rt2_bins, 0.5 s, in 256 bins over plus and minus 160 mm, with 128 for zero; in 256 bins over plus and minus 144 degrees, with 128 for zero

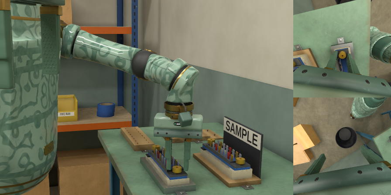R 341 -482 337, 0 0 -100, 0 100 0, 110. L 483 -22 62, 0 0 -100, -100 1 0, 30. Base. Camera 528 -878 384, -14 97 -18, 99 14 1

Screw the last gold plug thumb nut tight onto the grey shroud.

0 128 128 128 128 128 128 0 128 128 137 128 128 149 187 128 128 128
